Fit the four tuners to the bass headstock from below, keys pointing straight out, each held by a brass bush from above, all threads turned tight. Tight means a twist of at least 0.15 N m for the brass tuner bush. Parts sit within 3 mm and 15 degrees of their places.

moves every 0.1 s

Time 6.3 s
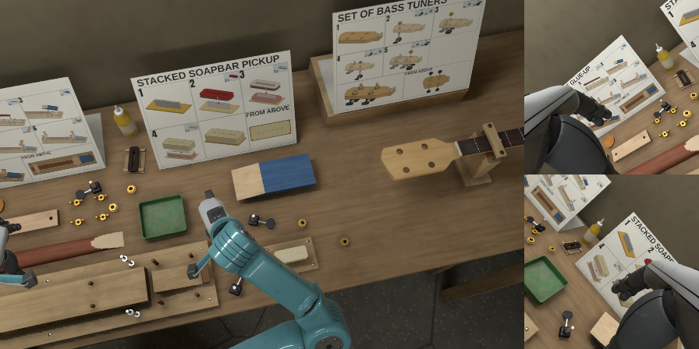C569 R474747315500600500462500592096t515488623i521606624m504606625e531743261 L379727295500600500538500408096t515512623i521394624m504394625e334707233

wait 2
R500501500 L500501500
Re501499500 Le498497500
Re502498500 Le498495499
Re502497499 L500500500e497493499
Re503497499 Le497493499
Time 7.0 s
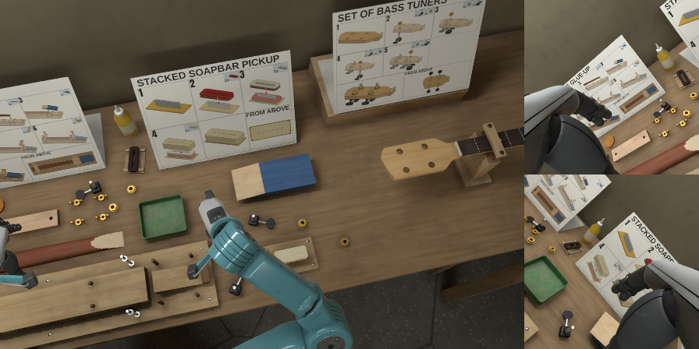C569 R474747315500600500462500592096t515488623i521606624m504606625e532743261 L379727295500600500538500408096t515512623i521394624m504394625e333706232

R500501501e503496499 Le496491498
Re503497500 Le496490498
Re503497500 L500501500e496489498
Re503497500 Le496488498
Re503496499 Le496487498
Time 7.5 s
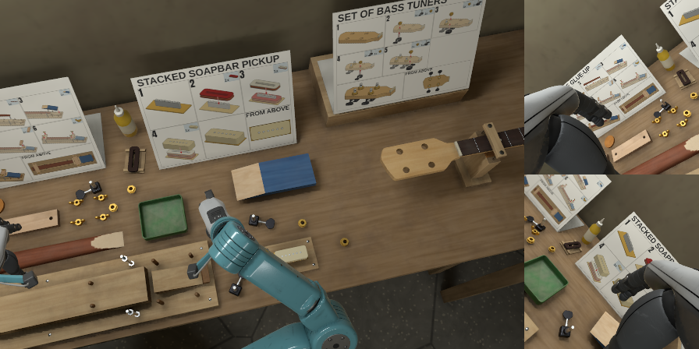C569 R474747315500600500462500592096t515488623i521606624m504606625e534741261 L379727295500600500538500408096t515512623i521394624m504394625e331700231

Re503496499 Le496486498
Re502498500 Le497486498
Re501499500 Le497487498
Re501499500 Le497488499
Re500499500 Le498487499
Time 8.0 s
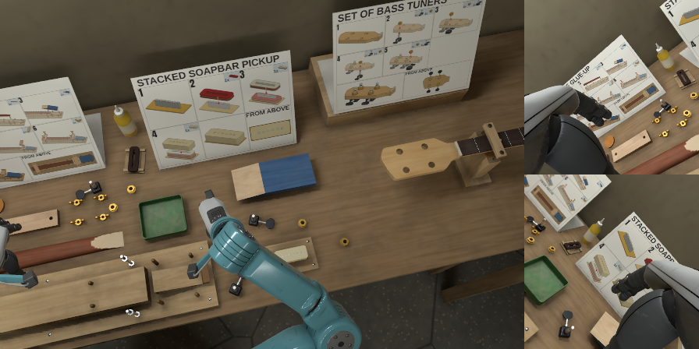C569 R474747315500600500462500592096t515488623i521606624m504606625e535739260 L379727295500600500538500408096t515512623i521394624m504394625e329693230

Re499500500 Le498486498
Re499500499 Le498486498
Re499500498 Le498487499
Re498500498 Le499487499
Re498500497 L500500500e499487499
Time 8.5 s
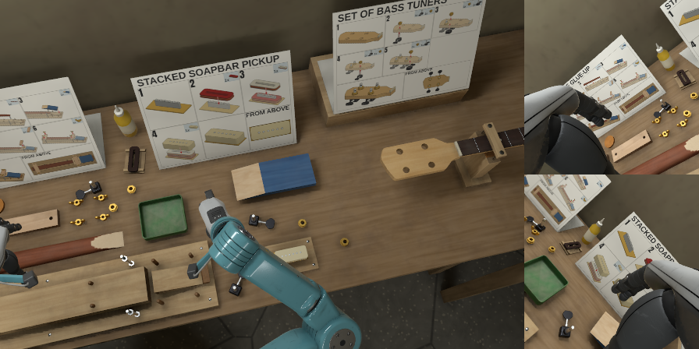C569 R474747315500600500462500592096t515488623i521606624m504606625e534740260 L379727295500600500538500408096t515512623i521394624m504394625e329686230

R500500499e498499496 L500499500e499487499
Re498497495 Le499487500
Re498496494 Le499486500
R500499500e498496495 Le500488500
Re499497496 Le500491500
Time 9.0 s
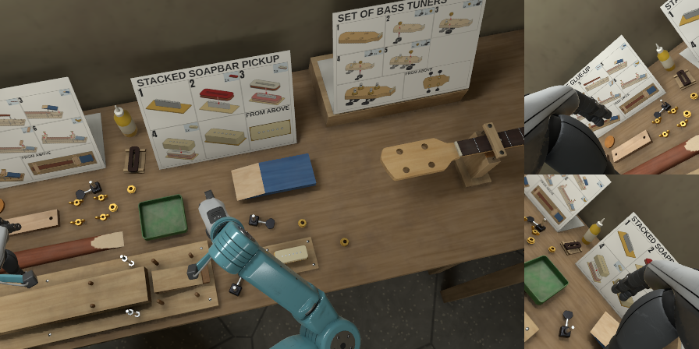C569 R474747315500600500462500592096t515488623i521606624m504606625e533738257 L379727295500600500539500408096t515512623i521394624m504394625e328679229

Re499498497 L500500500e500494500
Re499498497 L500499500e500494500
R500499500
hold
L500499500
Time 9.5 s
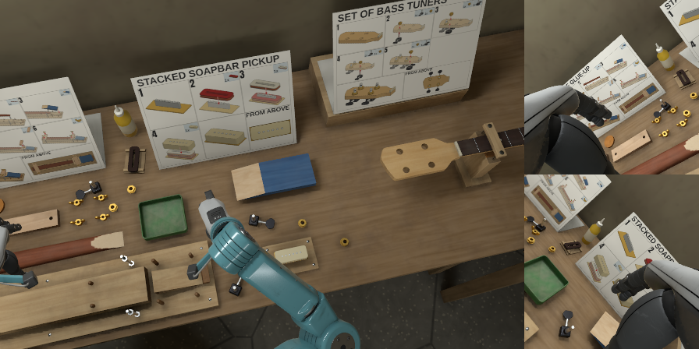C569 R474747315500600500461500592096t515488623i521606624m504606625e533738256 L379727295500600500538500408096t515512623i521394624m504394625e328677230

hold
hold
hold
hold
B501499499
B508495493
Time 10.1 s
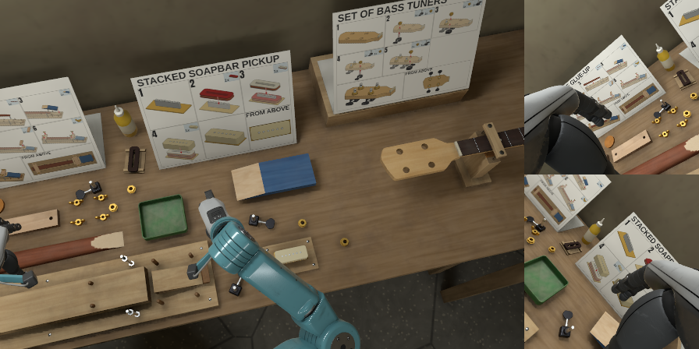C569 R475747315500600500462500592096t515488623i521606624m504606625e533738256 L379727295500600500538500408096t515512623i521394624m504394625e328677230

B520487484
B533479474
B542473467
B545470464
B544471465
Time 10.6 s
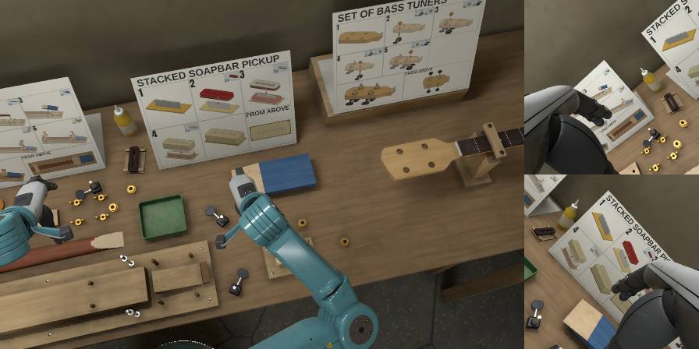C569 R492747331500600500471500596096t515488623i521606624m504606625e544738265 L395727320500600500529500404096t515512623i521394624m504394625e338677260

B538475469
B528481477
B516489487
hold
hold
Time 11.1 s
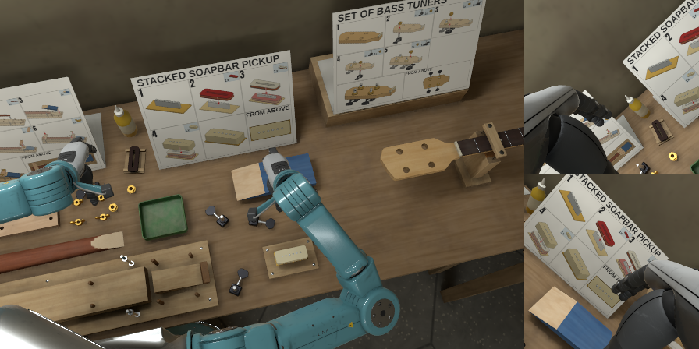C569 R506747341500600500478500598096t515488623i521606624m504606625e553738272 L409727338500600500522500402096t515512623i521394624m504394625e347676282

hold
hold
hold
hold
hold
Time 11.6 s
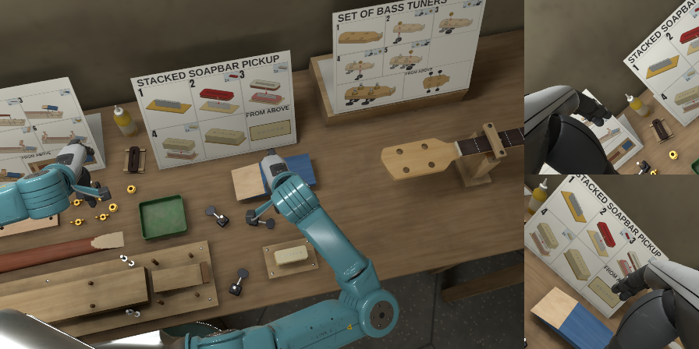C569 R506747340500600500478500598096t515488623i521606624m504606625e553738271 L408727336500600500522500402096t515512623i521394624m504394625e347676281

hold
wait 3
Ri501500500m501500500
Ri502500500
Rm502500500
hold
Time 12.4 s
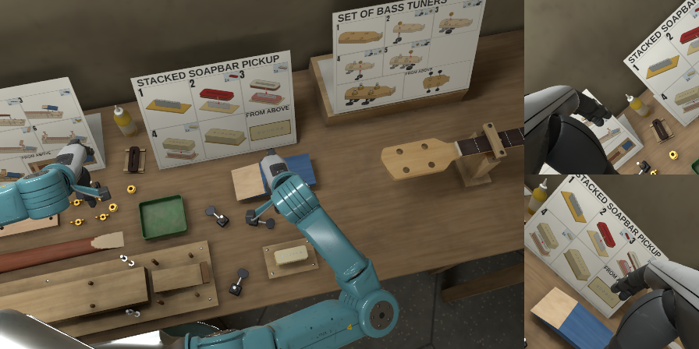C569 R506747340500600500478500598096t515488623i523605624m506606625e553737271 L408727337500600500522500402096t515512623i521394624m504394625e347676281

hold
Ri501500500
hold
hold
hold
Li501500500m501500500
Li502500500
Lm502500500
Li502500500
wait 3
R493503501500499500500t500502501i500495501m500498500 L496503500498498498500t500498501i500505501m500502500
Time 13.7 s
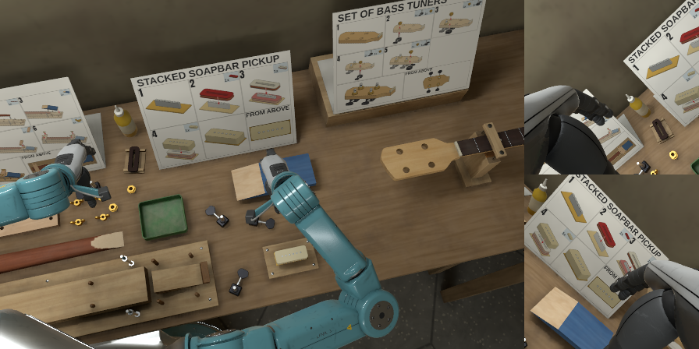C569 R505747340500600500478500598096t515488623i524605624m506606625e553737271 L408727336500600500522500402096t515512623i524395624m506394625e347676281

R483506503500498500500t500507501i500489501m500492500 L491507501495495494500t500493501i500511501m500508500
R468510506500496500500t500512501i500486501m500488500e496491516 L483513502491490489500t500488501i500514501m500512500
R456514508500495500500t500513501i500488500m500488500e486506528 L476518503488486485500t500487501i500512500m500512500
R449517510500494500500t500510501i500489500m500488500e475521537 L472522504486484483500t500490501i500511500m500512500
R446518511500493501500i500489500m500488500e466528539 L471523504485483481500i500511500m500512500
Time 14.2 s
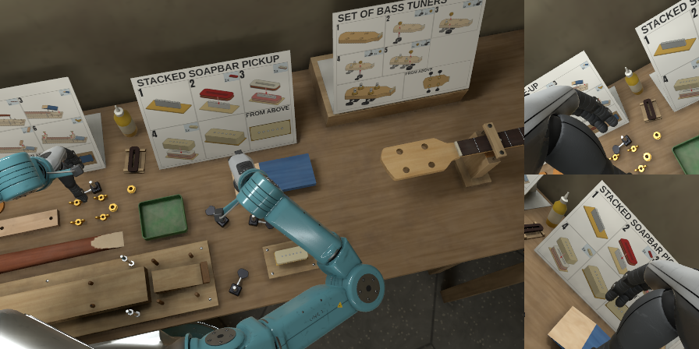C569 R485754344501600500470500595070t515503626i524586626m506590625e547739282 L398735337526595483540474412070t515497626i524414626m506410625e337684281

R445518510500493501500t500503498i500489500m500488500 L470524503484483481500t500497498i500511500m500512500
R445518510500494500500t500507499i500489500m500488500 L470524502484483481500t500493499i500511500m500512500
R445518510501494500500t500509500i500488500m500488500 L470525502484483481500t500491500i500512500m500512500
R445518510501493500500t500511500i500495500m500488500 L470525502484482481500t500489500i500512500m500512500
R446518509500493501500t500511500i500494500m500495500 L470525501484482481500t500489500i500506500m500511500
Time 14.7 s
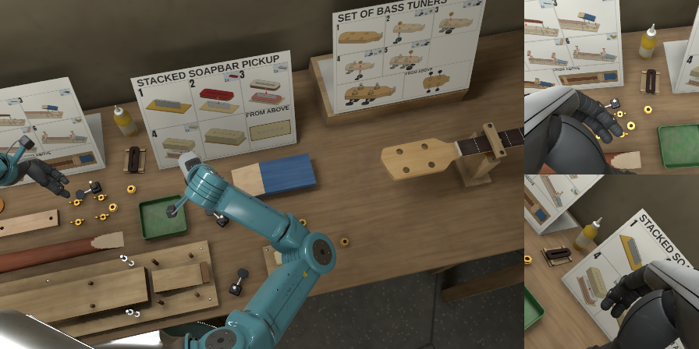C569 R456763349501600500459500591043t515514625i524572626m506572625e525751299 L384748338564572473547435441041t515486625i524431626m506428625e321700278

R446517509500494501500t500510500m500495500 L470525501485483481500t500490500i500504500m500505500
R446518510500494500500t500510500 L470526501485483481500t500489500m500504500
R446518510501493500500t500508498i499494498m500493498 L471526500484482481500t500497499i500503499m500502499e483524486
R446518510501493501500t500501500i500499500m500499500 L472526500484482481500t501485496i499509497m500509497
R446518510500494501500t500504499i500498499m500498499 L472525500485483481500t500496500i500500499m501500500
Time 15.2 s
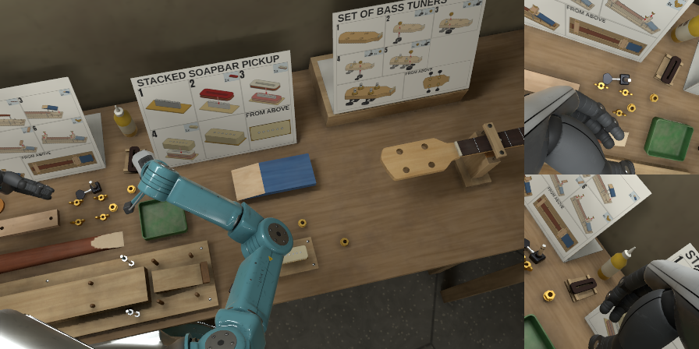C569 R427773354501600500448501586027t515524624i523566625m506567625e503756308 L370760338592537483532408477019t516472623i523438624m506437624e312714271

R446518510500494501500t501514497i500495499m500495498 L473525499485484482500t500490498i499503499m500503499
R446518510501494501500t500502500i500501500m501500500 L475522499486485483500t499504502i501495502m500496502
R446518510501493501500t500497501i500503501m500503501 L483517499490488488500t499503501
R446519510500493501500t499493502 L490510499494493493500m500497501
R447518510500494501500 L495505500497497496500i500499500
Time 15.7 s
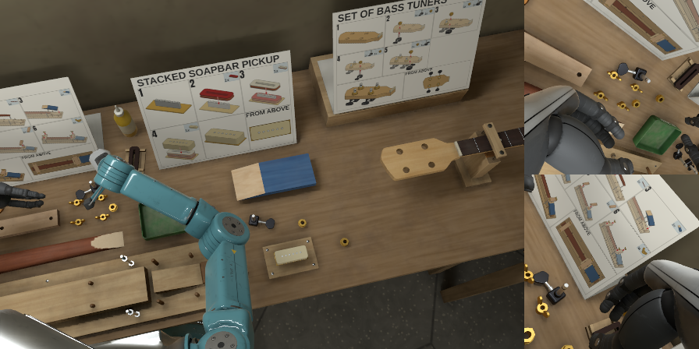C569 R398783359501600499438501579027t515526624i524568625m506568625e478755310 L360768338599513499513401499024t515473624i524434626m506434625e308725266

R448519510501494501500
R452521509501494501500
R460524508501495501500e465484498
R477525505e482487501
R493522503e496495501
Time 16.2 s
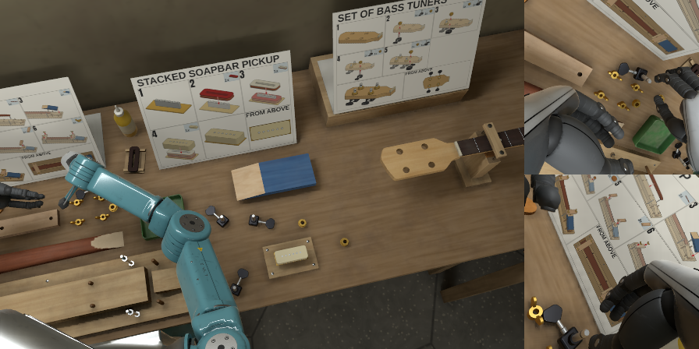C569 R378794363501600500432500573028t515526625i524568625m506568625e458748309 L360768338599512499512401500024t515473624i524434625m506434625e309726266

R501515501e501502501
hold
hold
hold
R499507500500493500500e500497501
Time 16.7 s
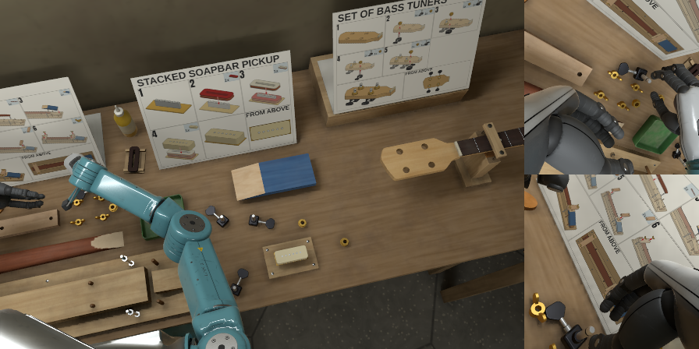C569 R378797363500600500432500573028t515526625i524568625m506568625e459749309 L360768338599512499512401500024t515473624i524434625m506434625e309726266

R498515499500486500500e499495502
R499520500500487500500e498496501
R499521500500492500500e497499500
R499517500e496500499
R500511500e498500499
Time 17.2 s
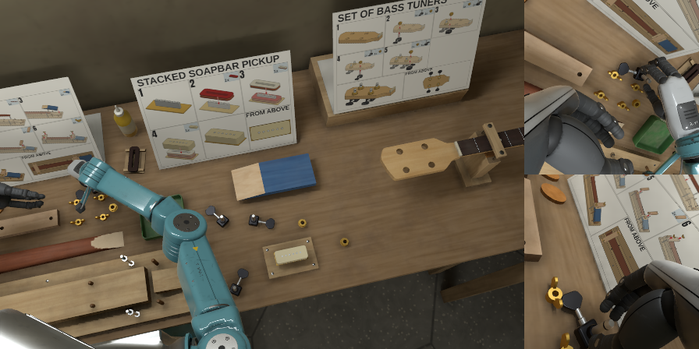C569 R378806363500600500421500561028t515526625i524568625m506568625e457747309 L360768338599512499512401500024t515473624i524434625m506434625e308726266

hold
hold
R500501500
Rt500506500i500495500m500496500
hold
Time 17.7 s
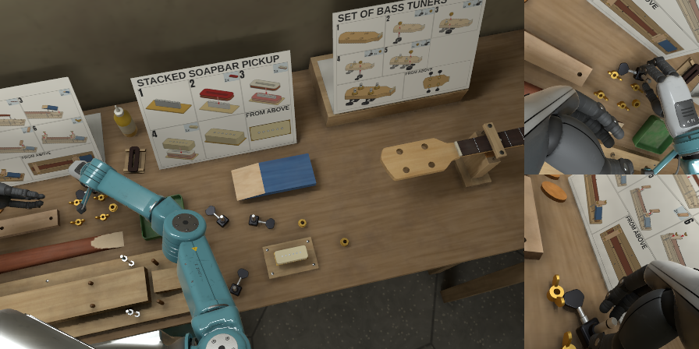C569 R378807362500600500421500561023t515528625i524566626m506567625e457747309 L360768338599512499512401500024t515473624i524434625m506434625e308726266

Rt500506500i500495500m500495500
Rt500505500i500495500m500495500
Rt500505500i500495500m500496500
Rt500505500i500494500m500495500
Rt500505500i500494500m500495500
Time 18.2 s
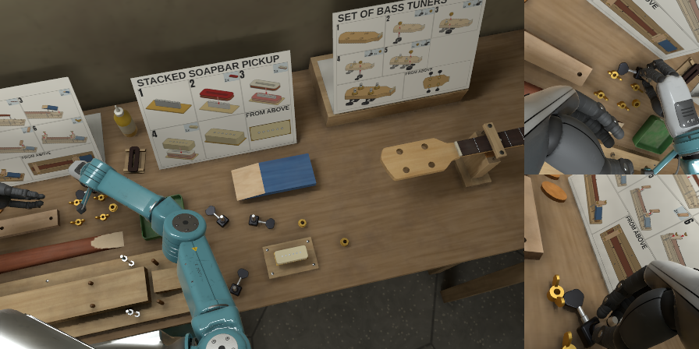C569 R378807362500600500421500561009t515535625i524558626m506560625e457747309 L360768338599512499512401500024t515473624i524434625m506434625e308726266

Rt500505500i500494500m500495500
Rt500506500i500494500m500495500
Rt500501499i500495499m500495500
Rt500505498i499498499m500499499
Rt501511496i499496498m500497498
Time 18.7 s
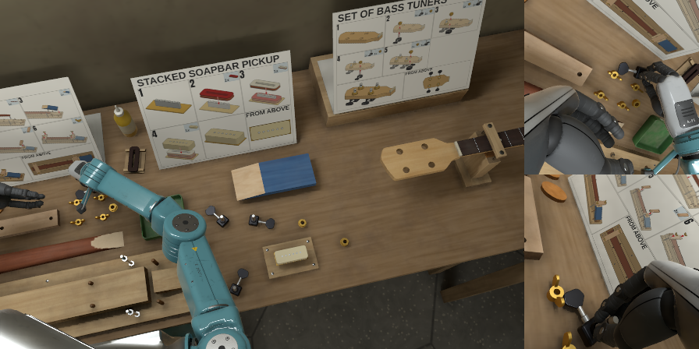C569 R378807362500600500421500561002t515538625i524553625m506556626e457747309 L360768338599512499512401500024t515473624i524434625m506434625e308726266

Rt502517494i498495498m500495497
Rt502517494i498493497m500493496
Rm500492496
hold
Rm499491496
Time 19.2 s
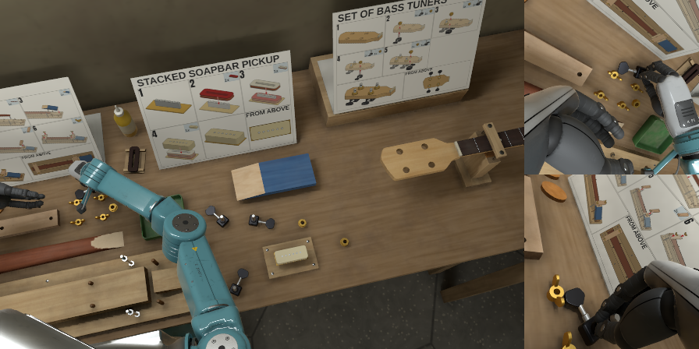C569 R378807362500600500421500561000t515541624i523552625m506556625e457747309 L360768338599512499512401500024t515473624i524434625m506434625e308726266

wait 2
Rt501507498i499497499m500496498
Rt500499500i500501500m501500500
Rt500499500m501501500
Rt500498500i500502500m500502500
Rt500498500i500502500m500502500
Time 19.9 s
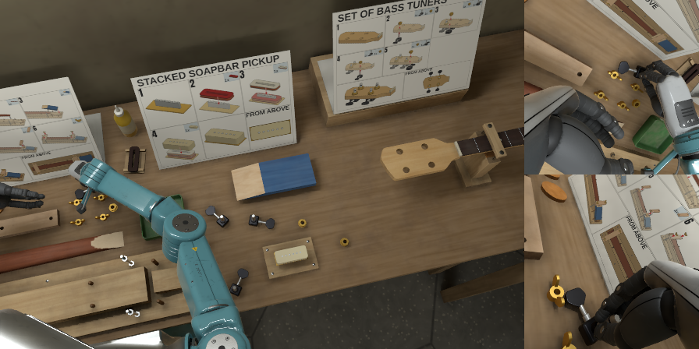C569 R378807362500600500421500561002t515538624i524553625m507558626e457747309 L360768338599512499512401500024t515473624i524434625m506434625e308726266

Rt500498500i500503500m500503500
Rt500492500i501511500m500509500
Rt500488500i500517500m500512500
Ri500513500m500508500
Ri500506500m500502500
